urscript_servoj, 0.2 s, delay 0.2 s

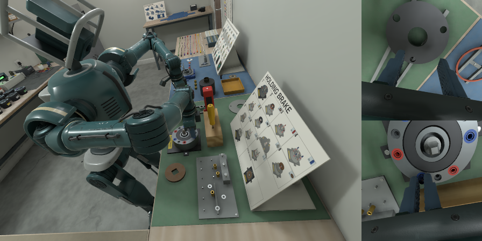R joints 97 9 -109 100 -86 71 -98, 386 22 72, 1 0 -100, -11 99 0, 9. L joints 101 80 -113 138 -98 80 -95, 296 290 88, 0 0 -100, -44 90 0, 53. Torso joints 420. Base. Camera 526 -527 637, -24 73 -64, 97 14 -20
servoj([1.6997, 0.1649, -1.9086, 1.7449, -1.5021, 1.2382, -1.7064]) # right
rq_move(234) # right
servoj([1.7617, 1.3891, -1.9738, 2.4016, -1.7059, 1.4025, -1.6639]) # left
rq_move(132) # left
set_torso([0.420])
set_base([0.000, 0.000, 0.0000])

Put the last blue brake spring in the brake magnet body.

servoj([1.6824, 0.1603, -1.9213, 1.7379, -1.5193, 1.2251, -1.7040]) # right
rq_move(255) # right
